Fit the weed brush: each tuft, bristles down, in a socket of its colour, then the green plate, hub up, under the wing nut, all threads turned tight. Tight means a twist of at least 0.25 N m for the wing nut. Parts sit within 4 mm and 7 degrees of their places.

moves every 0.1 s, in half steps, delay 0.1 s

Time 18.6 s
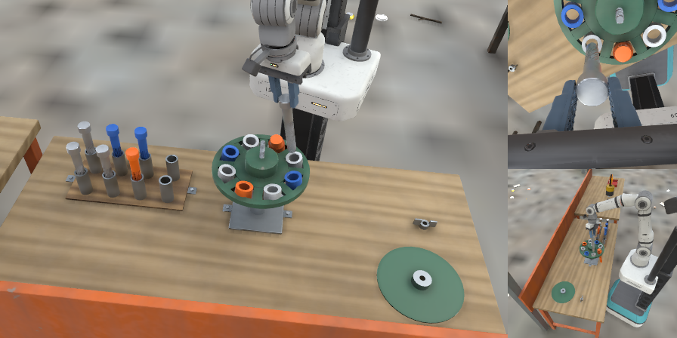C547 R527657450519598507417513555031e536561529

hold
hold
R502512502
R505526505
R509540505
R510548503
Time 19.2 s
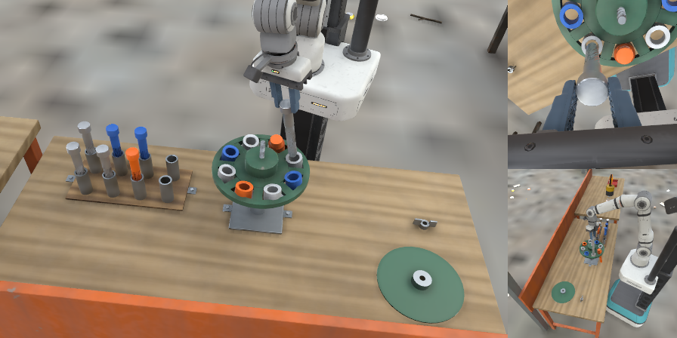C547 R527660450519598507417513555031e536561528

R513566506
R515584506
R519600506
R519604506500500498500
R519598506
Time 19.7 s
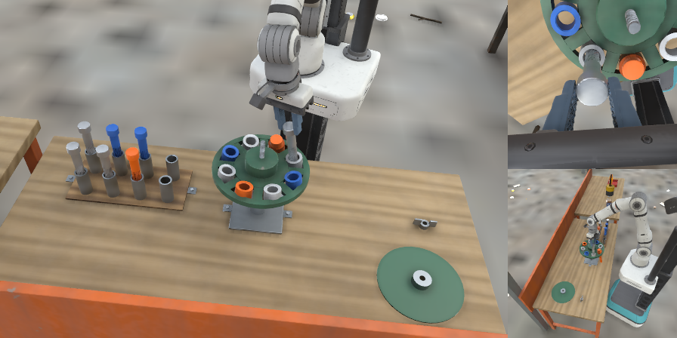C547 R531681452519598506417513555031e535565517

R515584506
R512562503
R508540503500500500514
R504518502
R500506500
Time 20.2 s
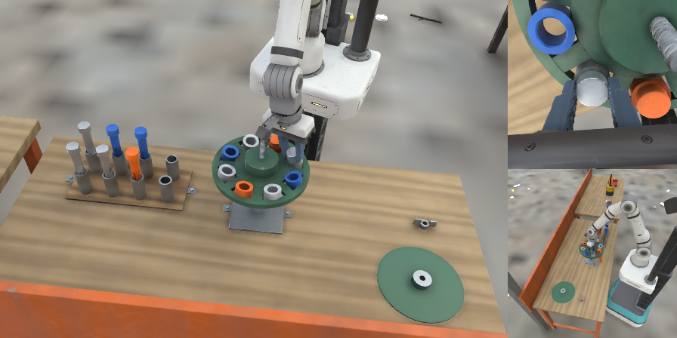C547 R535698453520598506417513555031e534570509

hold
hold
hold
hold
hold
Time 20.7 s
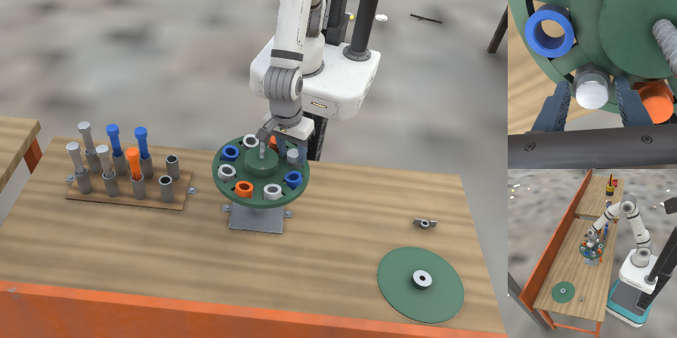C547 R535699453520598506417513555045e534570508

hold
hold
hold
R498484500
R492468501
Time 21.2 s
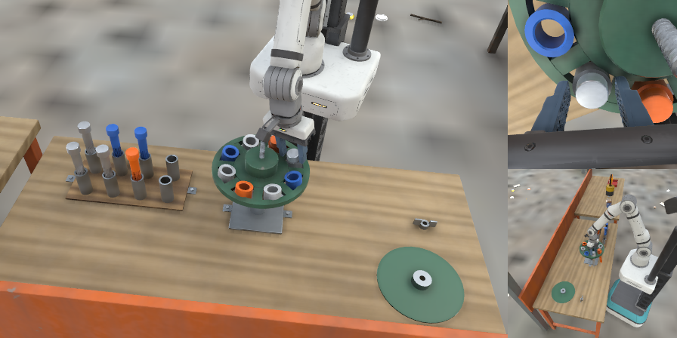C547 R535699453520598506417513555045e534570508

R473446507500500502500
R450438514
R424456527498500504500
R407486537497500506500
R396504540499500508500
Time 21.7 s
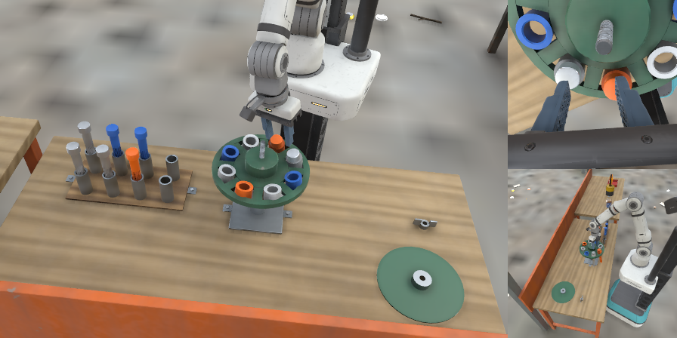C547 R520688458518598505417512555045e530565519

R391506533499500508500
R388506525499500508500
R387506517499500508500
R386506506499500508500
R385506500499500508500
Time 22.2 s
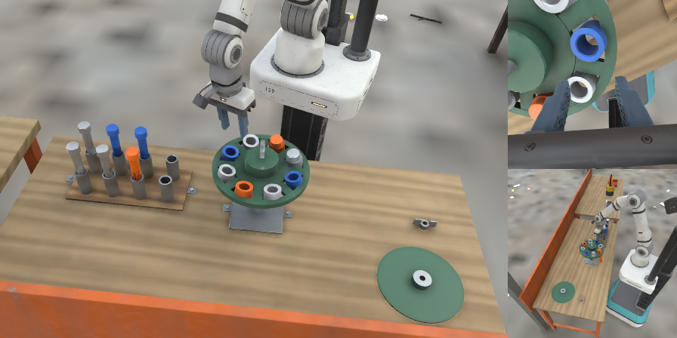C547 R492689463512599504417508555045e520567520

R386506492497500508500
R387506486497500508500
R385506482497500508500
R386506480499500508500
R388506480499500508500
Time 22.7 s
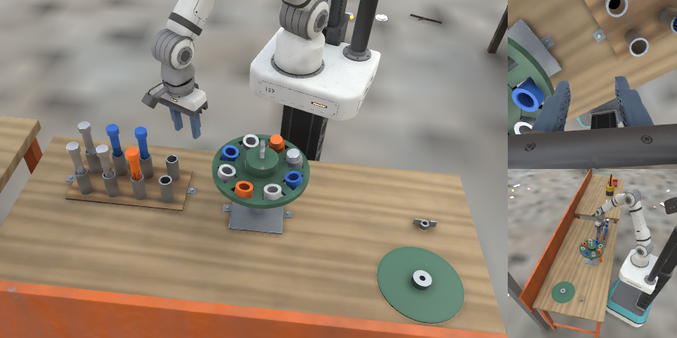C547 R466690461507600502416505555045e510571516

R390504481497500508500
R392504481497500508500
R397504484497500508500
R421504486
R449502492500500504500
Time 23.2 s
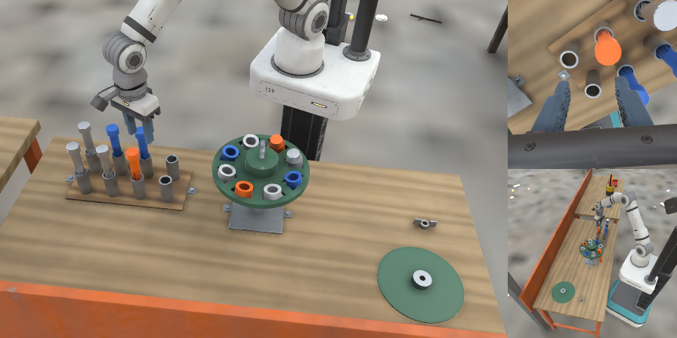C547 R439692457501600500416501555045e496581511

R476500495
hold
R500500500
hold
hold
R500512500
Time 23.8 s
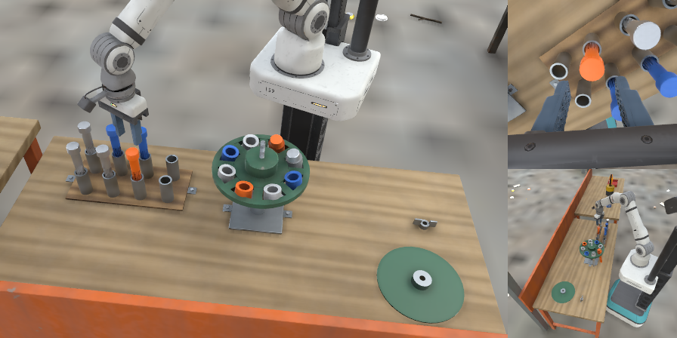C547 R434692456500600500416500555045e493584510

R500528500
R502548500
R502558500
R502554500
R500540500500500500475
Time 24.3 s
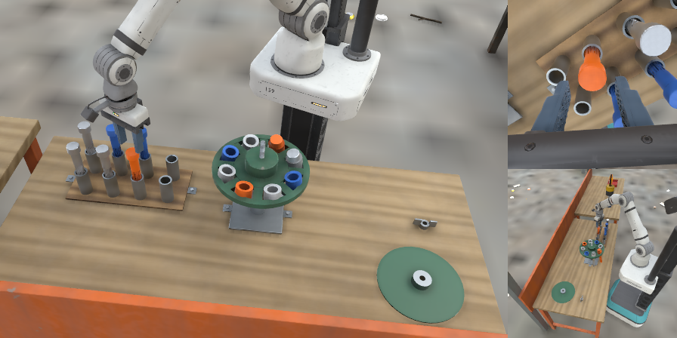C547 R435700456500600500416500555045e490587508

R500522500
R500510500
hold
hold
hold
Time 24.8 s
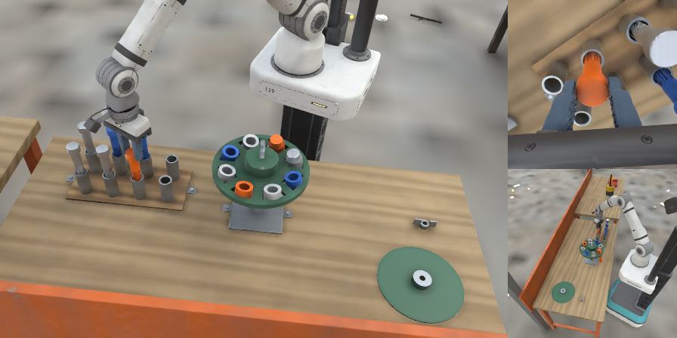C547 R434706456500600500416500555031e488590506

hold
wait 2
R500482502
R500460502
R500426500
R500402500
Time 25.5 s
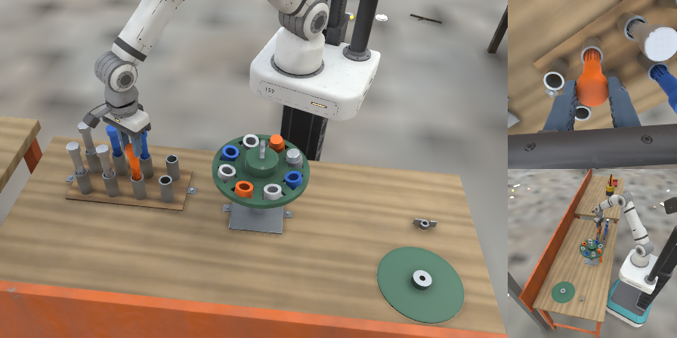C547 R434701456500600500416500555030e489588507

R502386498
R508384499
R535398492498500502500
R564418484494500503500
R593442479494500503500
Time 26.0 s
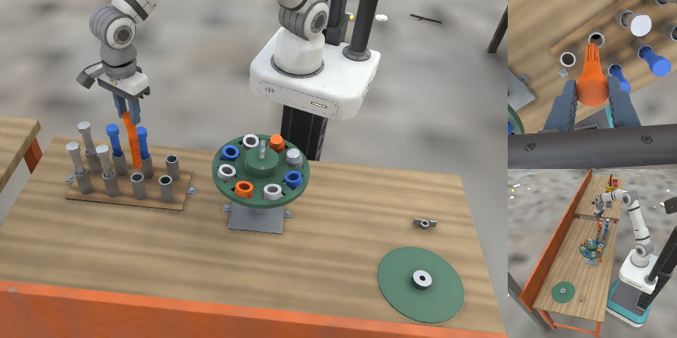C547 R439674455499600499416500554030e499578514

R606456474494500503500
R610466473492500503500
R610466473492500503500
R610464475492500503500
R610464475492500503500
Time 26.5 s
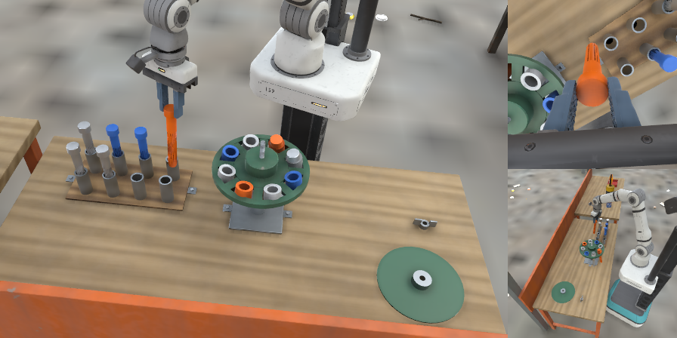C547 R465664448495600492416500555030e516567521

R610464473492500503500
R610464473494498503500
R608466473494498503500
R608468473492500503500
R604478472492500501500
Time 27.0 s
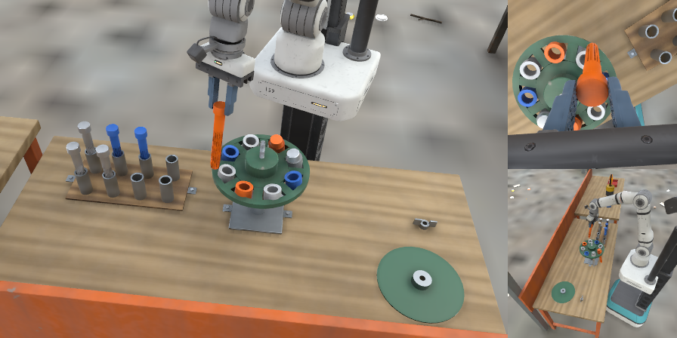C547 R493655441492599486416501554030e530562529

R594494473492500501500
R559516477496500502500
R524530485
R503524492
R498510498
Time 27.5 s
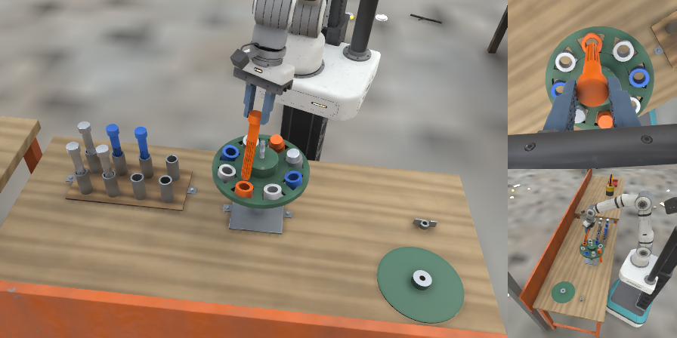C547 R509657436490598482416502554030e536561530

hold
hold
hold
R500514498
R500528498
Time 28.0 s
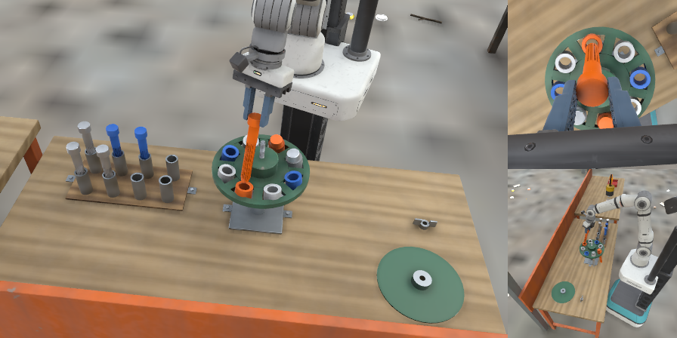C547 R509657435490598482416502554030e536561529

R499542494
R495550491
R492568487
R488586482
R488600480
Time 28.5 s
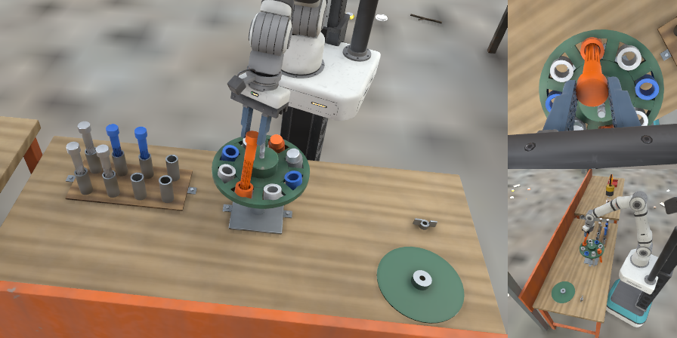C547 R508671433490598482416502554030e534563522

R488604480
R488598482
R488584482
R492562487
R495540491498500500515
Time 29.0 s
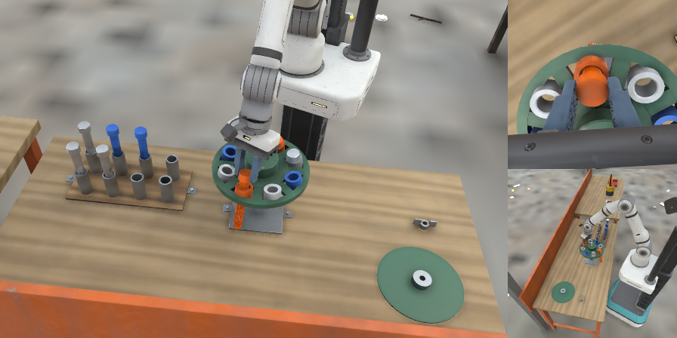C547 R505695429491598482416502554030e529572506

R497518496
R498506498
hold
R500500500
hold
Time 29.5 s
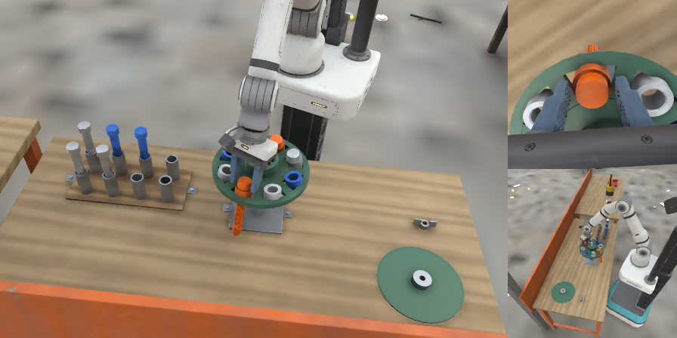C547 R505699428491598481416502554045e528575502

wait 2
R502482504
R501464510
R483446526502500500500
R461442542504500498500
R431462556506500497500
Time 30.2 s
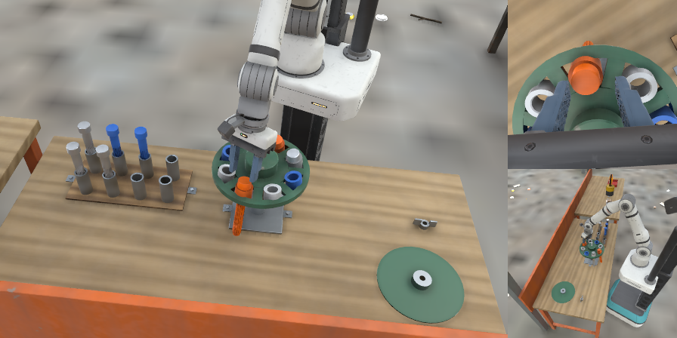C547 R501690432491598482416502554045e528570509

R412488562506500497500
R402506565508500497500
R400508564508500497500
R399506566508500497500
R400506564508500497500
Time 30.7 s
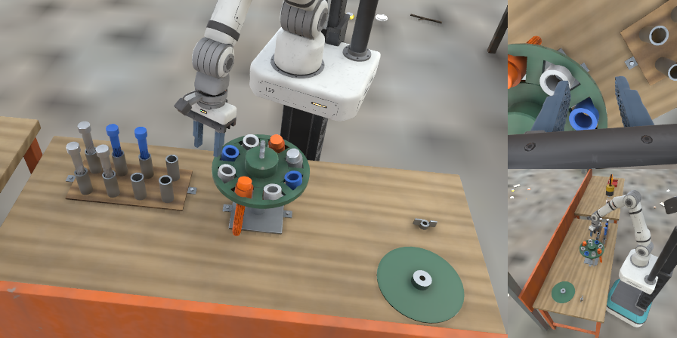C547 R480689447494599488416501554045e520569515

R400506564508500497500
R402506565508500497500
R402506565508500497500
R402506565508500497500
R402506563508500497500
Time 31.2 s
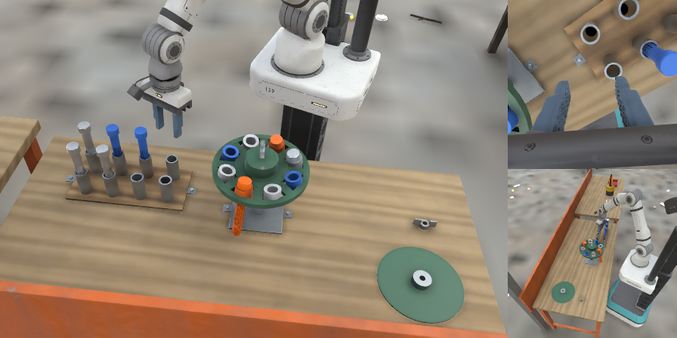C547 R455691464497600495416501554045e507571518

R406506559508502497500
R428504548
R452502530504500498500
R478500515
hold
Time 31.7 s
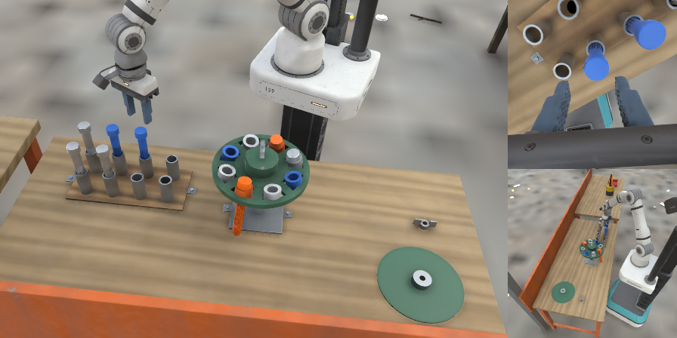C547 R436692476500600500416500554045e496576521

hold
hold
hold
R500514500
R500530500
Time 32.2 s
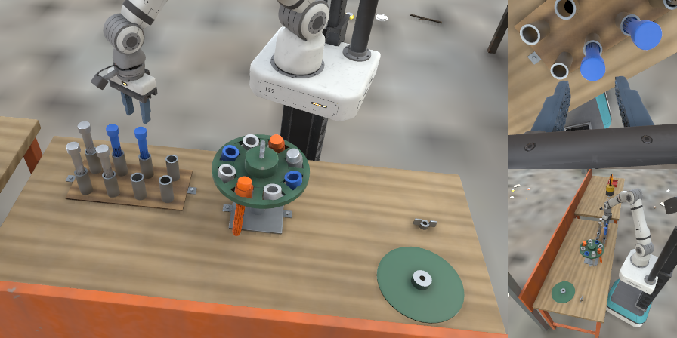C547 R436692476500600500416500554045e495576521

R500550500
R498558500
R500554500
R500540500500500500475
R500522500
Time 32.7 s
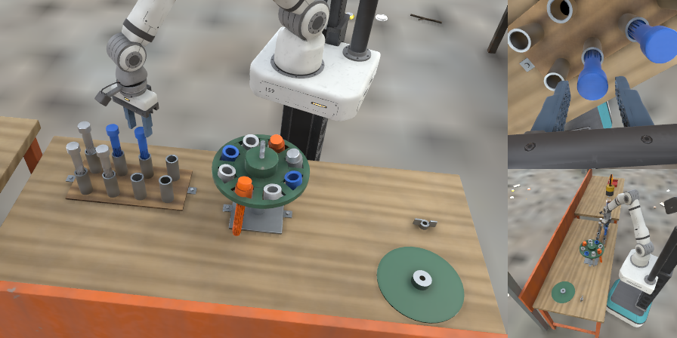C547 R436704476500600500416500554045e491581517

hold
hold
hold
R500500500
hold
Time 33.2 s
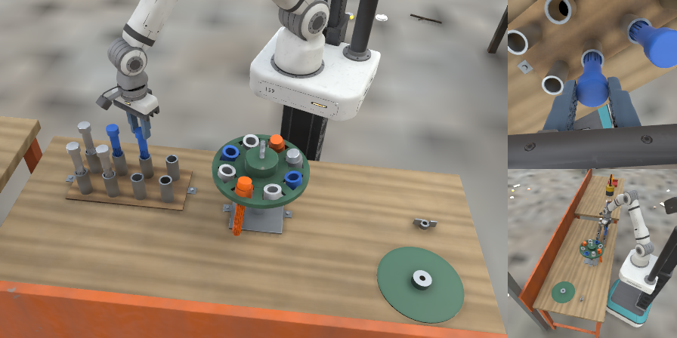C547 R436706476500600500416500554030e490582516

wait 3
R500482500
R500460500
R500426500
R502402500
R502386500
R506384499
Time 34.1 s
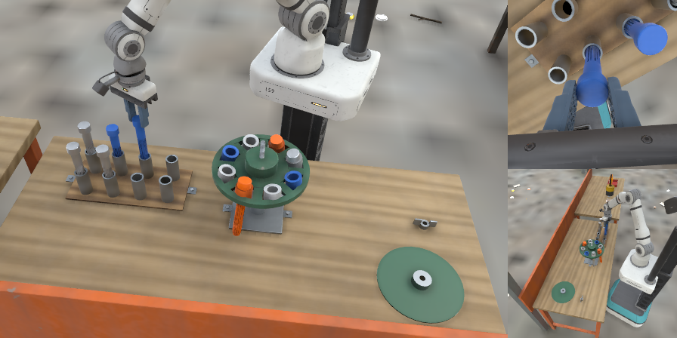C547 R436690476500600500416500554030e497575522

R520390486
R542400473498500498500
R568424456498500496500
R585448446497500494500
R596466439497500492500
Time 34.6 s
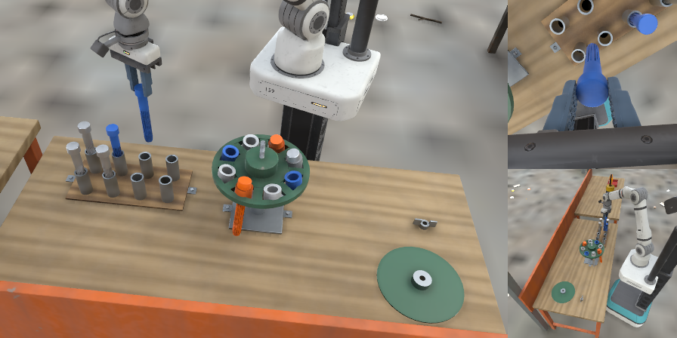C547 R444667471501600499416501554030e507568526

R598470437497500492500
R598470437497500492500
R598470437495500493500
R600470442495500493500
R603470446497500494500
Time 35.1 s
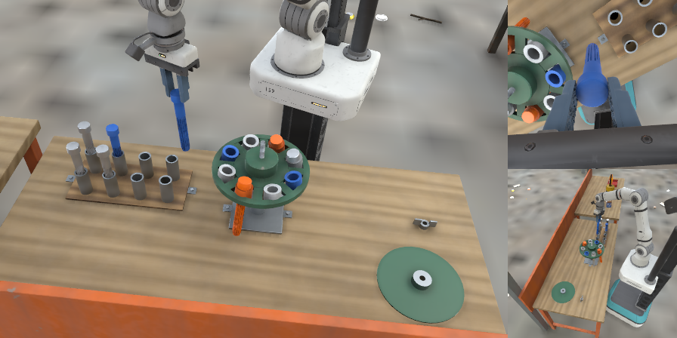C547 R471658453508600496416508554030e520565525

R607470450497500492500
R608470457497500492500
R611470467495500491500
R614470477495500493500
R616472490495500493500
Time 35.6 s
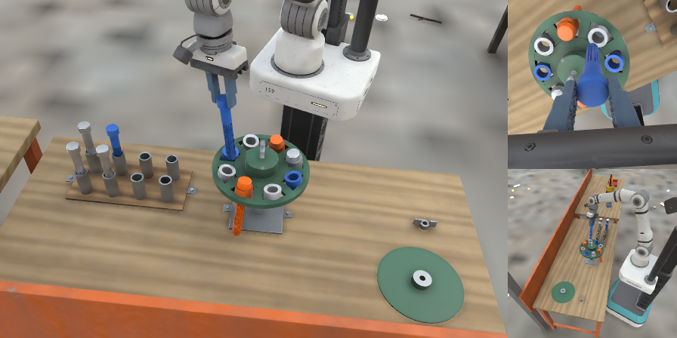C547 R495651443513599494417514554030e527563526

R615478498497500494500
R603508500497500494500
R585542500499500494500
R553556498
R527546497
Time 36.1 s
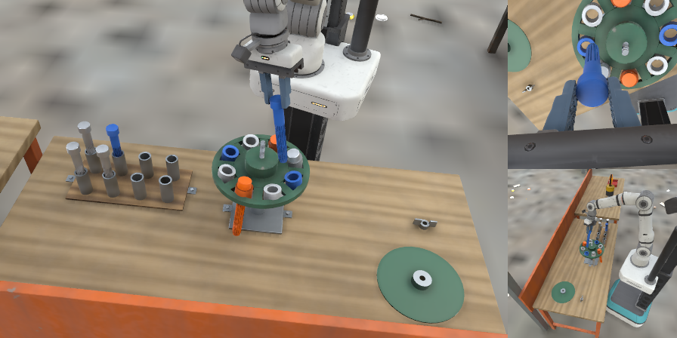C547 R524653441518598491418520554030e536561530

R508524499
R502508500
hold
hold
R502512500
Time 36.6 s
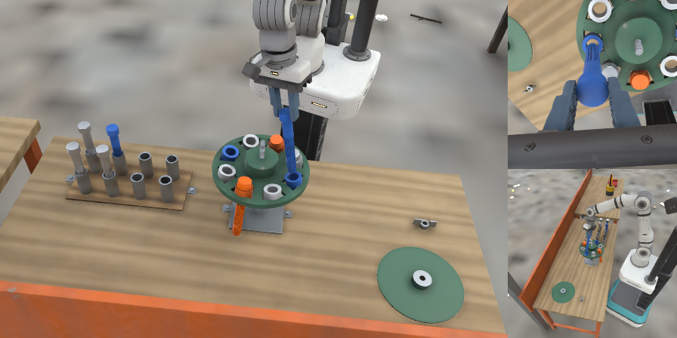C547 R526657441518598491418521554030e536561529

R506526499
R510540499
R511550495
R513568493
R515586492
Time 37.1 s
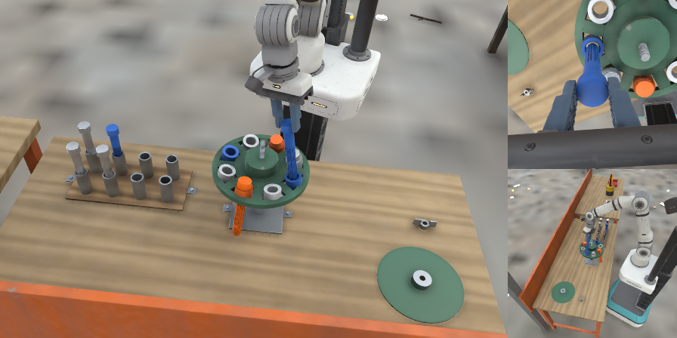C547 R528666440518598491418520554030e535562526

R517602490
R515606490
R515598490
R513584492
R511562493
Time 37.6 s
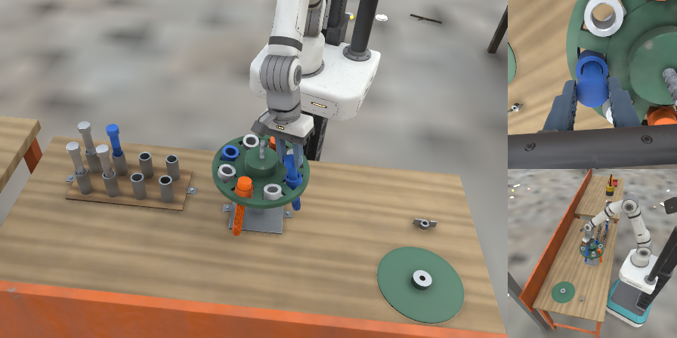C547 R532693437518598491418520554030e534570508

R507542495498500500515
R502520498
R500506498
R500500500
hold
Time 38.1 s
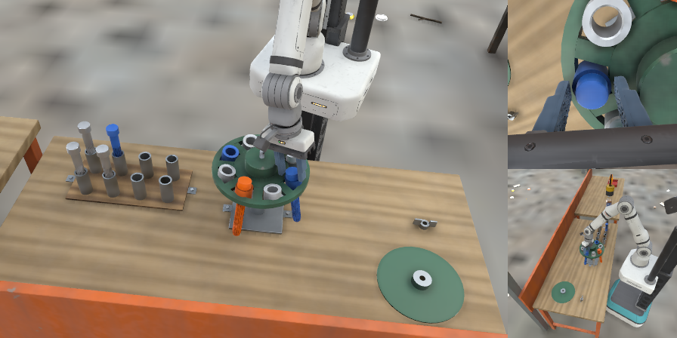C547 R533699437519598490418521554045e533572504

hold
hold
hold
hold
R496482502
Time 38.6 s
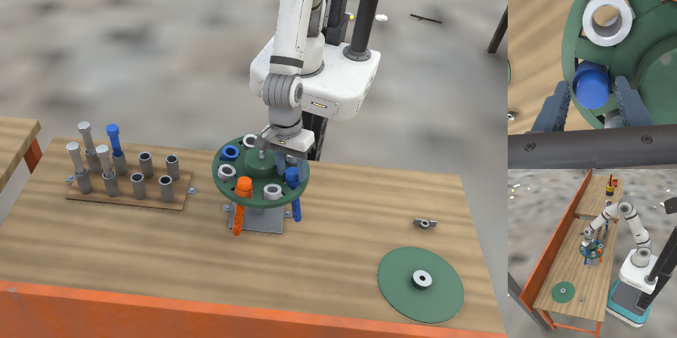C547 R533699437519598490418521554045e533572504

R492462503
R475434507
R455420509502500502500
R423438505
R397470500503500504500
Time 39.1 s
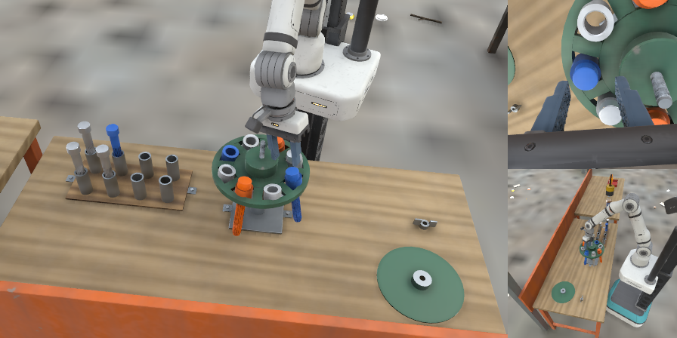C547 R527686438518598491418520554045e533568512

R383496498503500504500
R381506500503500506500
R380508506503500506500
R380510512503500506500
R379510514503500506500
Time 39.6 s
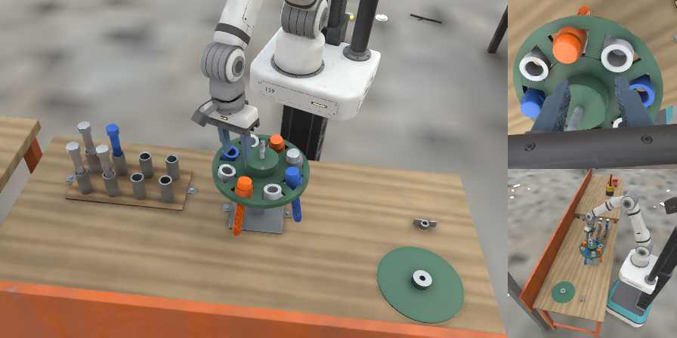C547 R497685439514599493417515554045e522570511

R381510518503500506500
R383510522503500506500
R382510524503500508500
R384510526
R384510528501500506500
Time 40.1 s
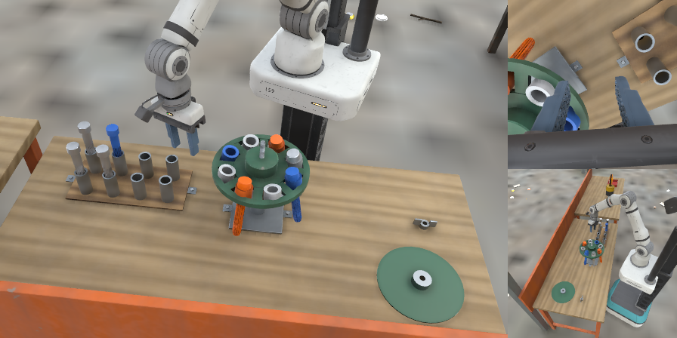C547 R467687444509600496416510554045e509576509

R382510530503500506500
R384508530503500508500
R384508528503500506500
R384508530503500506500
R386510531503500506500
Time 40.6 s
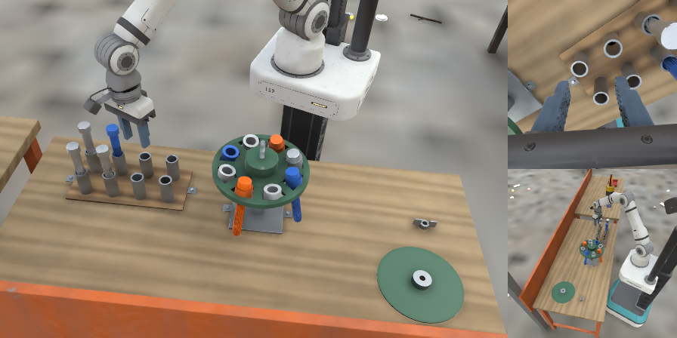C547 R437690452504600498416505554045e495583509

R394510528503500506500
R417506520501500506500
R444504515
R473500507
hold
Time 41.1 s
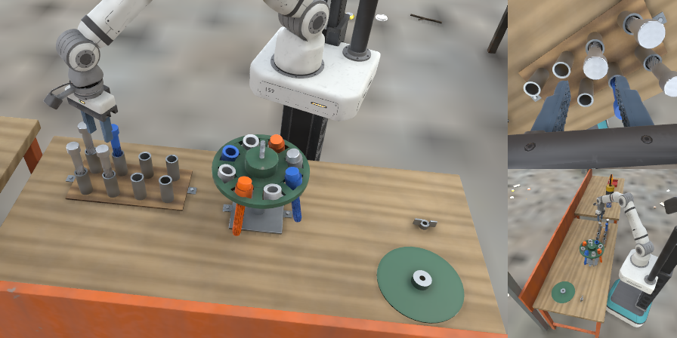C547 R416692458500600500416500554045e482592510

R500500500
hold
hold
R502514500
R502530498
R502550500
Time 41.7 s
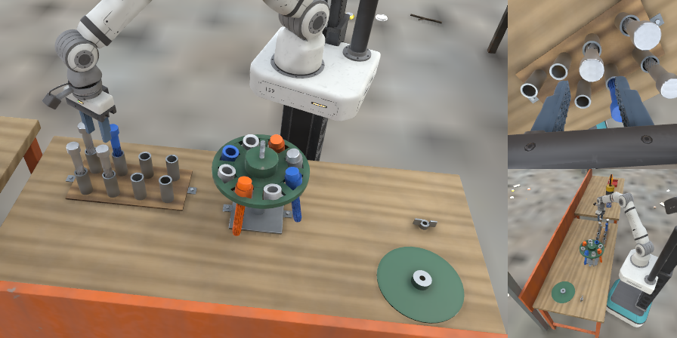C547 R416693458500600500416500554045e482592509

R502558500
R502554500
R500540500
R500522500
hold
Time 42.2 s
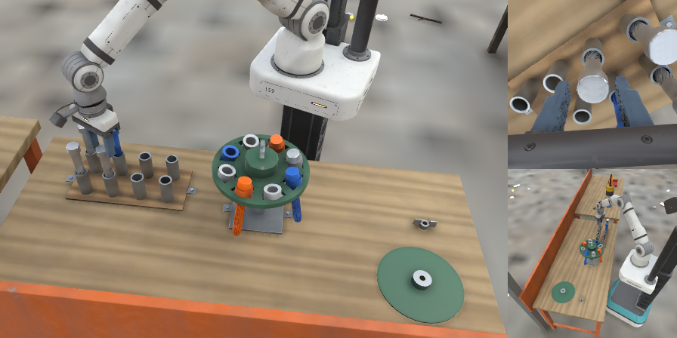C547 R416705458500600500416500554045e479597507

hold
R500498500500500500475
hold
R500500500
hold
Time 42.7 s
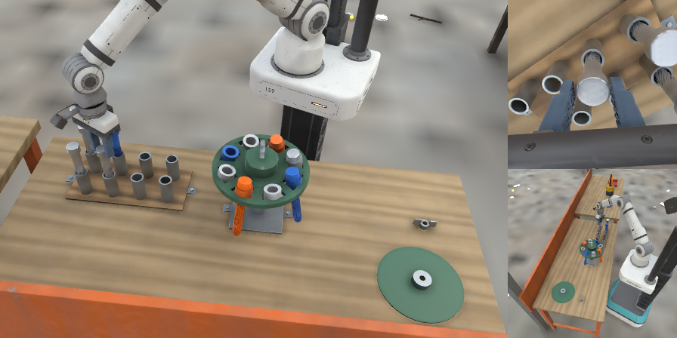C547 R416706458500600500416500554032e479598507

hold
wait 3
R500486500
R500466500
R500432500
R500404502
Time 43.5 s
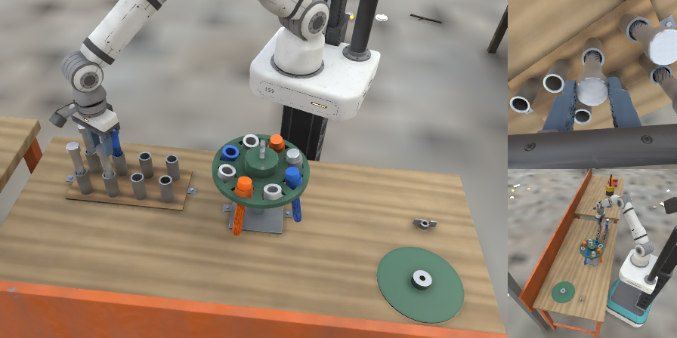C547 R416704457500600500416500554031e479597507

R500386500
R502386500
R519390496
R537398492498500500500
R566420488496500500500
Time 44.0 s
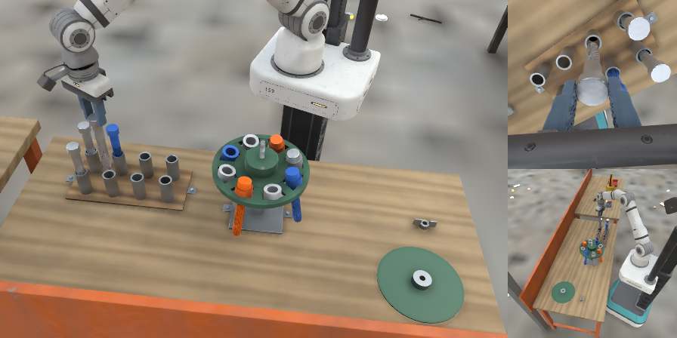C547 R417678457500600500416500554031e486587512

R590446485494500499500
R605466480494500497500
R609474479494500497500
R609478479494500497500
R609478479494500497500
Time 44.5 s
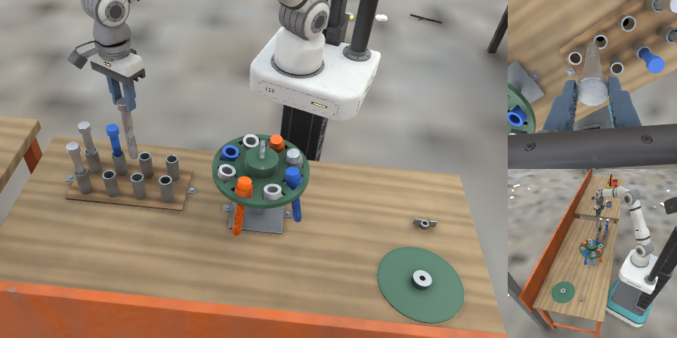C547 R439664453501600495416504554031e502575517

R611478479494500497500
R610478477494500497500
R609478479494500497500
R609476479494500497500
R609476479494500497500
